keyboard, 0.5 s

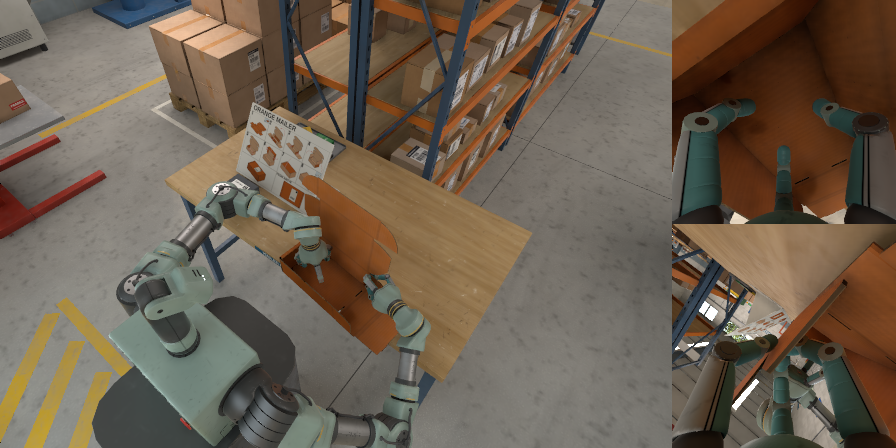R 117 1080 681, -46 30 84, -85 13 -51, 2, tips 0 -16 146, 5 0 140, -5 -2 139. L -50 1111 745, 10 99 10, 70 -13 71, 74, tips 0 45 147, 39 -22 147, -40 -23 147. Base. Camera 1952, 1 76 64, 100 -1 0

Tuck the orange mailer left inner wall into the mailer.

R> d12 w2 q3 L> d13 f19 s2 q3 j1
